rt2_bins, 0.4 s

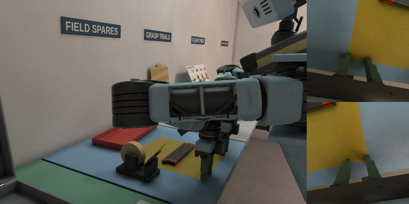R 287 -108 813, 0 0 -100, 0 -100 0, 33. L 285 112 814, -1 -1 -100, 1 -100 1, 34. Base. Camera 77 844 1199, 48 -85 -21, -87 -49 4

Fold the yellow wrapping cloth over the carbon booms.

0 128 130 122 127 129 128 201 128 126 122 130 127 128 200 128 128 128
